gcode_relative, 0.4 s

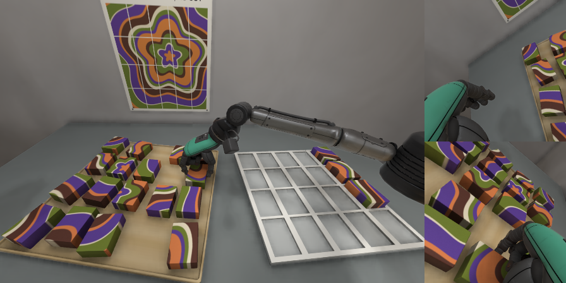R 523 -41 40, 0 0 -100, 27 96 0, 33, tips 15 13 124, 15 79 125, 6 44 70, -10 40 62, -21 40 56. L 444 385 225, 0 0 -100, -100 -1 0, 96, tips 15 12 123, 21 -106 124, 4 -106 125, -13 -107 122, -28 -104 102. Base. Head -10 23. Camera 182 -16 387, 81 -16 -56, -17 -98 3

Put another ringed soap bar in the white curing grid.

T1 G91 G1 X-4.3 Y-28.6 Z48.3 A0.0 B0.0 C0.7 S17.9
T1 M100 (thumb) 1.0 0.2 -0.1
T1 M100 (middle) 0.0 0.1 -2.8
T1 M100 (ring) 0.1 -0.1 -1.3
T1 M100 (little) -0.1 0.5 -2.7
